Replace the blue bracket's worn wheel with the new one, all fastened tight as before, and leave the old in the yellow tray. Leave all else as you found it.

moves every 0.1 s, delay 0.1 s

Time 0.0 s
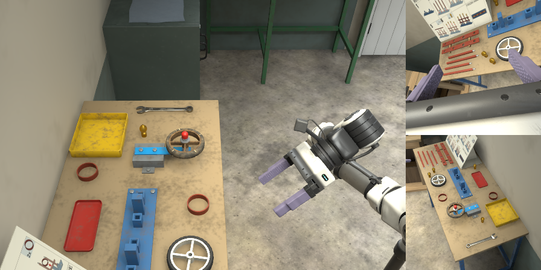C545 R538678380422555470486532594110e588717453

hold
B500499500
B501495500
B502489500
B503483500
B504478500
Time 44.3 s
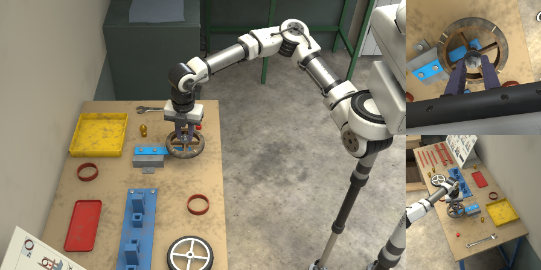C545 R489733479500600500597500478024e570667520

hold
hold
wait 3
R501500500500478500500
R501499500500456500500
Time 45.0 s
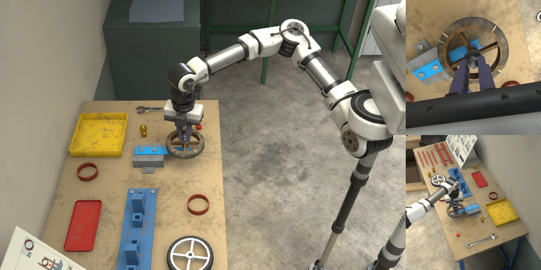C545 R489733479500600500597500478016e570667520

R500499500500444500500
R500499500500443500500e498516505
R500499500500444500500
R499499500500444500500
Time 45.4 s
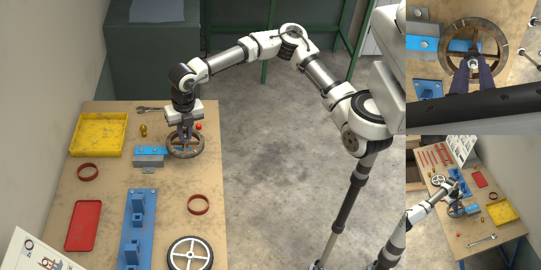C545 R490733479500600500590500544016e569672522

R499499500500444500500
R499499500500443500500
R498499499500443500500
R498498499500443500500
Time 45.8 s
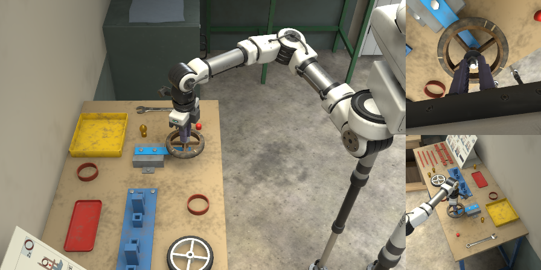C545 R490733479500600500532500595016e569677523

R498498499500444500500
R498498498499444500500
R498498498499443500500
R498498498500443500500
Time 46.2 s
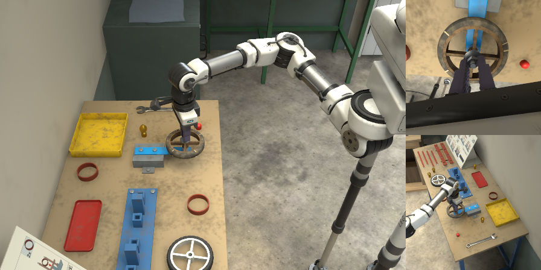C545 R490733480501600500456500590016e568680524

R499498497500443500500
R499498497499443500500
R499498497499443500500
R499498496499444500500
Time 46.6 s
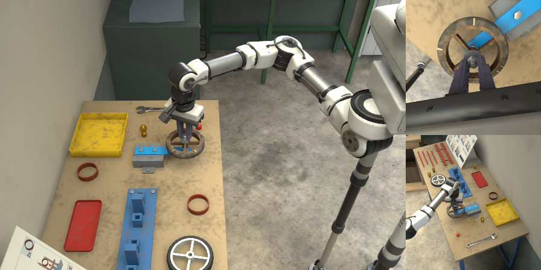C545 R489733480500600501405500532016e568683524

R500498496499444500500
R500498496499443499500
R501497496500443499500
R501497496499446499500
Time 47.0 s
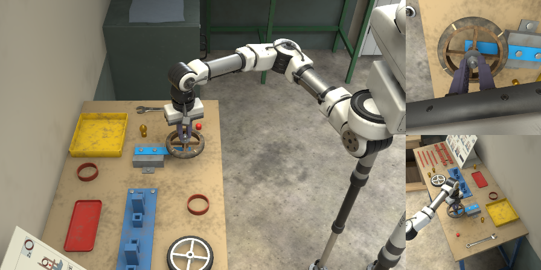C545 R489733480500600501410500455016e567686524

R501498497499465500500
R501500497499485500500
hold
hold
